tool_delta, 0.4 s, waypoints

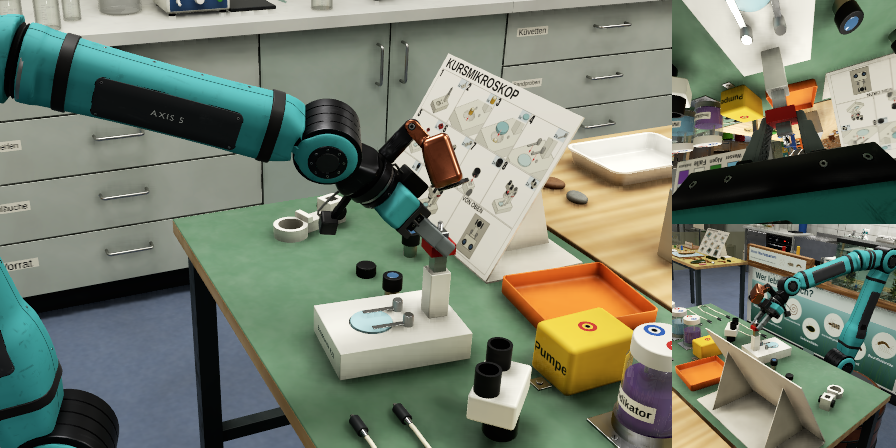R 147 524 1061, 68 70 21, -29 0 96, 35. Camera 685, 1 43 90, 100 -1 0

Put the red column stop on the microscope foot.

R509499509500500500465
